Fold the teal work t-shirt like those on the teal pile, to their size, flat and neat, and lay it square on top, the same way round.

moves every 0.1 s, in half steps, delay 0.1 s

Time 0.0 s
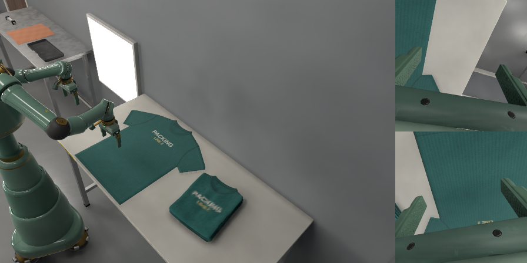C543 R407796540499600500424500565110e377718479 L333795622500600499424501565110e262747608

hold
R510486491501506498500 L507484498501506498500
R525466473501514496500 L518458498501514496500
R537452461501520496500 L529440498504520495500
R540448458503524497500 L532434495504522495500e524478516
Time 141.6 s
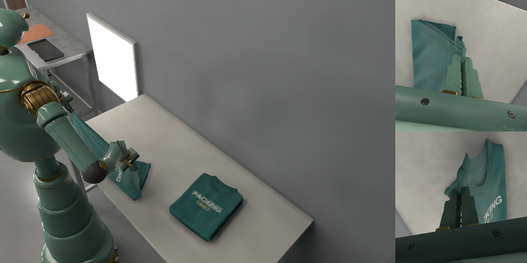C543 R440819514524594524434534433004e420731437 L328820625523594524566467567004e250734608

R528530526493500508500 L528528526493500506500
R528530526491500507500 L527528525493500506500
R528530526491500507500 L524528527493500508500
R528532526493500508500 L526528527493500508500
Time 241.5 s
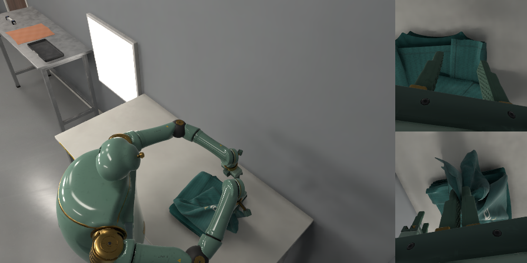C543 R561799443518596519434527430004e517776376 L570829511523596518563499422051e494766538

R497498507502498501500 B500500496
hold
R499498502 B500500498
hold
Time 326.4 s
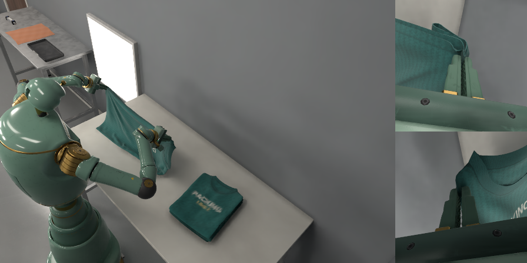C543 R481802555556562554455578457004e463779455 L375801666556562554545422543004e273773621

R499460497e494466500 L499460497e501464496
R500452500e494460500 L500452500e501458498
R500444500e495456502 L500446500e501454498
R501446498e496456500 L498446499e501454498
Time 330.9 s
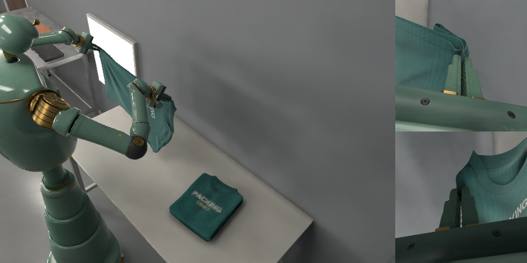C543 R482734555556562555456579457004e456715454 L374734666557562554544421543004e273706618

R502496494 L494500504503500497500
R502496494501502498500 L495500502
hold
hold
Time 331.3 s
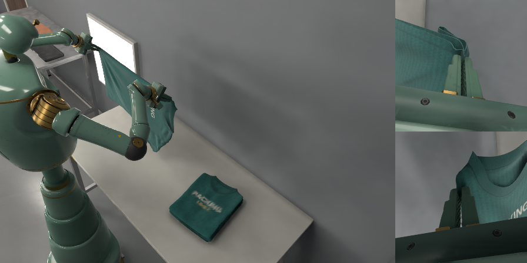C543 R482734554558560555456580458004e456716453 L374734667558560555543420542004e272705618

hold
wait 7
R500510496 L494508498
R497522490501498498500 L491520496
R491536486500498500500 L484534492
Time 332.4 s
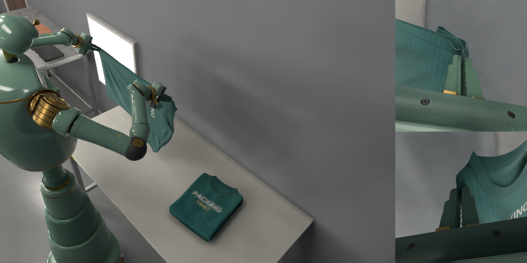C543 R482735554558560555456580458004e456716453 L373735667558560555543420542004e271705618

R484544481499500502500 L481542484499498502500
R477548476 L476546478499498504500
R474548473497500503500 L472548474497500503500
R469548469496500505500 L469548471497500503500
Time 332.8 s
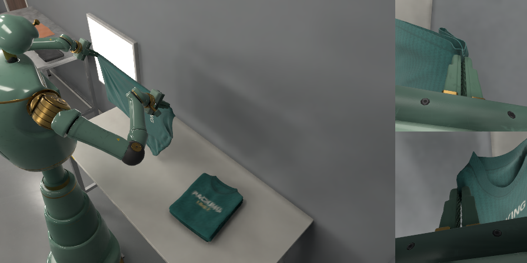C543 R479743550557561555456579458004e454719448 L370743664557561555544421542004e268706616

R468546466496500505500 L466544467496500505500
R466544465495500502500 L466544467496500505500
R466542467494500504500 L466542467496500505500
R466544465494502504500 L466544467496500505500
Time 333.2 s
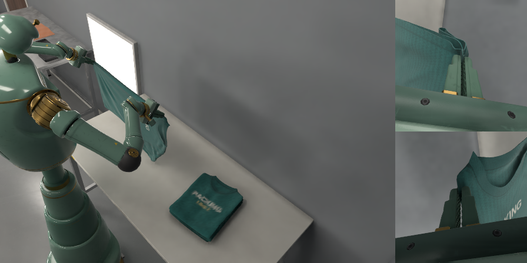C543 R473753544555564554454577455004e451721443 L363753657555564553546423545004e263704613

R466544465496502505500 L464542467496500505500
R466544467496500505500 L464542467496500505500
R466544465494500504500 L464542467495500507500
R466544465493500506500 L466544467493500506500
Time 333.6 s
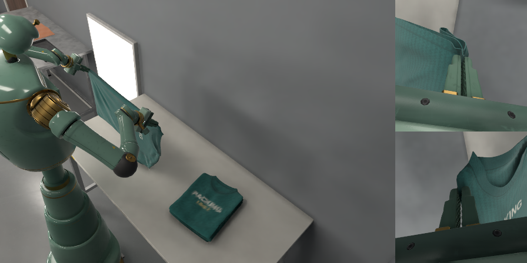C543 R465762537553568551451574453004e448723437 L356762650553568551549426547004e259701612

R466544465493500506500 L466544467493500506500
R466542465493500506500 L466542467495498507500
R464542465494500504500 L464540467495498507500
R464542465494500504500 L462540466495500507500
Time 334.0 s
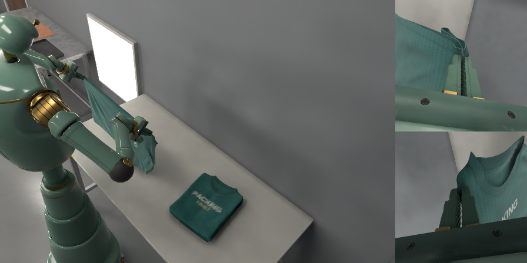C543 R458771530550572548448569450004e446724433 L349771643550572548552431550004e256700610

R464542465495500507500 L462542466493500506500
R466542465495500507500 L464542467493500506500
R466542465493500506500 L466542467493500506500
R466542465493502506500 L466542467495500507500
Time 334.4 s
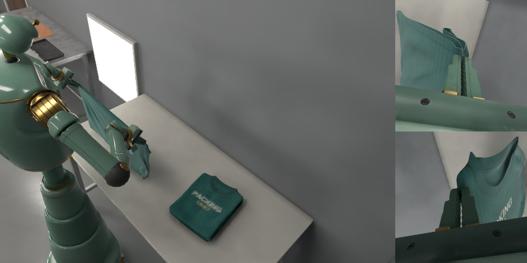C543 R451780523547576546446565447004e443725429 L341780636547576545555435553004e255699609

R466542465493502506500 L464542467495500507500
R464544465493500506500 L464542467495500507500
R464544465493500506500 L464544467493498506500
R466542465493500506500 L464544465493498506500
